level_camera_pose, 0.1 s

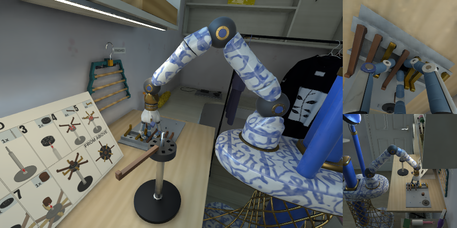R -66 428 659, 0 100 1, -95 0 31, 23, tips 0 -21 147, 16 10 146, -17 11 146. Base. Camera 1316, 4 41 91, 100 -9 0
R484607415500600501405500531023t500500500i500500500m500500500 B500500500

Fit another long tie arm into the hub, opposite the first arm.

R484607415500600501405500531019t500504500i498499501m502497500
